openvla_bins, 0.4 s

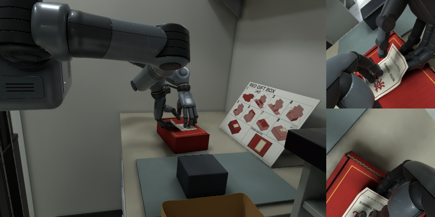R 51 57 926, 75 50 44, -60 78 15, 26, tips 17 26 124, 25 68 125, 6 70 124, -14 67 121. L 94 54 994, -7 93 36, -34 -37 87, 80, tips 17 1 124, 28 -97 124, 6 -94 124, -17 -95 121. Base. Camera 1275, 5 -96 -27

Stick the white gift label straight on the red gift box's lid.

127 120 126 113 119 125 77 128 128 128 128 128 128 128 128 129 128 128 128 128 128 128 128 128 128 217 128 128 128 128 129 128 128 127 129 128 128 128 128 128 128
